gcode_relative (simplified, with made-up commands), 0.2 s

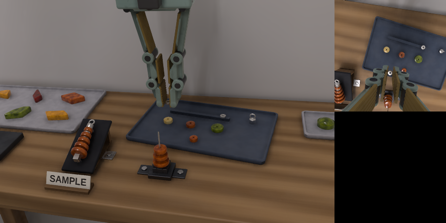R 701 -373 951, 2 -1 -100, 0 -100 1, 11. Camera 129 -532 1256, 83 24 -50, 23 -97 -7

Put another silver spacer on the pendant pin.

G91 G1 X-43.4 Y-3.4 Z12.5 A0.0 B0.0 C0.0 S9.1
